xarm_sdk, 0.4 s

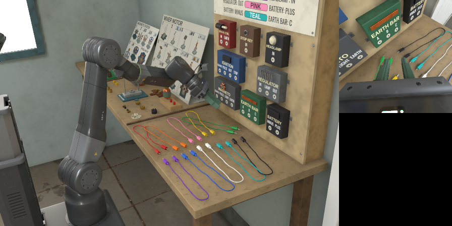R 661 55 950, 56 -46 -69, -63 -77 1, 28. Base. Camera -46 -1096 1541, 36 83 -42, 91 -42 -6
arm.set_servo_cartesian([661.0, 54.9, 950.0, 179.5, -46.5, -38.9])
arm.set_gripper_position(216)
base.move(0.0, 0.0, 0.0)

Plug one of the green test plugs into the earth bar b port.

arm.set_servo_cartesian([706.9, 66.0, 861.9, 179.6, -45.0, -55.6])
base.move(0.1, 0.0, 0.0)
